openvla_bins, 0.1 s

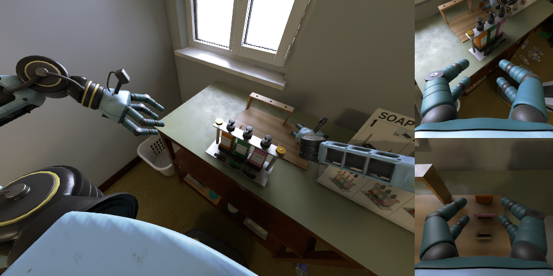R 447 -22 626, 53 -24 81, 80 47 -38, 56, tips 18 -36 131, 19 36 131, -19 36 131, -19 -36 131. L -148 -54 411, 75 28 60, 22 75 -63, 49, tips 18 33 131, 19 -32 131, -19 -33 131, -19 33 131. Base. Camera 533, 0 -64 -77

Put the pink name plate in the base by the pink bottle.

129 127 131 128 128 128 132 128 128 128 128 128 128 128 128 128 128 128 128 128 128 128 128 128 128 115 128 128 128 128 128 128 128 128 128 128 128 128 128 128 128
